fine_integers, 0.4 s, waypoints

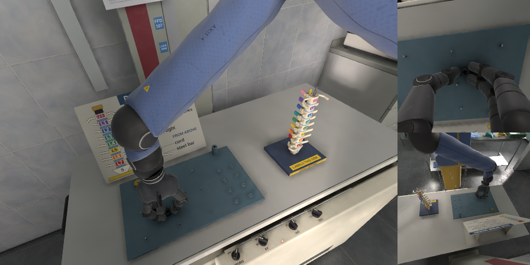R 595 187 31, 0 0 -100, 25 97 0, 16, tips 0 -20 177, 15 19 178, -15 18 178. Base. Camera 264 183 616, 69 -27 -67, -44 -89 -9
59505,18665,3094,-3914,-31154,52,1587,0,-1965,17664,1517,1944,17767,-1517,1801,17831,0,0,0

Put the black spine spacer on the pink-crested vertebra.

59503,18670,3098,-3915,-31155,54,0,0,-1629,17676,1517,1424,17872,-1517,1481,17772,-1,-2,1
